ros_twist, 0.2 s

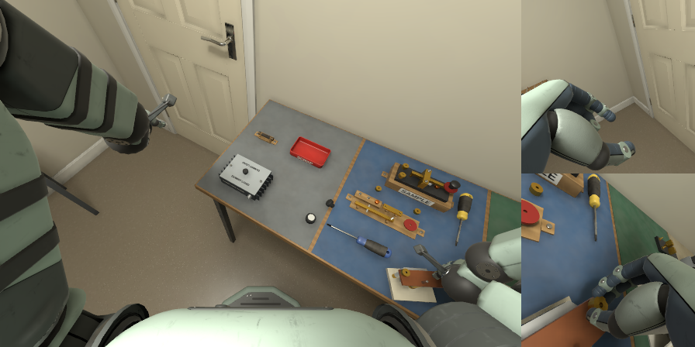R 221 -478 83, 1 0 -100, 34 -94 1, 11, tips 12 27 104, 20 49 105, 5 52 106, -8 36 47. L 540 261 330, 53 -19 -83, -56 -81 -18, 18, tips 13 -18 105, 13 -61 106, 6 -37 62, -9 -34 55. Base. Head 0 58. Camera 122 -2 747, 53 0 -85, 0 -100 0

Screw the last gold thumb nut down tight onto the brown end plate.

right_twist: {linear: {x: 0.000, y: -0.002, z: -0.002}, angular: {x: 0.00, y: 0.03, z: -0.90}}
right_gripper: {position: 0.000}
right_thumb: {thumb_x: 0.000, thumb_y: 0.005, thumb_z: -0.005}
right_index: {index_x: 0.000, index_y: 0.000, index_z: 0.000}
right_middle: {middle_x: 0.002, middle_y: -0.009, middle_z: -0.005}
right_ring: {ring_x: 0.000, ring_y: 0.000, ring_z: 0.000}
left_twist: {linear: {x: 0.000, y: 0.000, z: 0.000}, angular: {x: 0.00, y: 0.00, z: 0.00}}
left_gripper: {position: 0.018}
left_thumb: {thumb_x: 0.000, thumb_y: 0.000, thumb_z: 0.000}
left_index: {index_x: 0.000, index_y: 0.000, index_z: 0.000}
left_middle: {middle_x: 0.000, middle_y: 0.000, middle_z: 0.000}
left_ring: {ring_x: 0.000, ring_y: 0.000, ring_z: 0.000}
cmd_vel: {linear: {x: 0.000, y: 0.000}, angular: {z: 0.00}}
head: {pan: 0.00, tilt: 0.00}
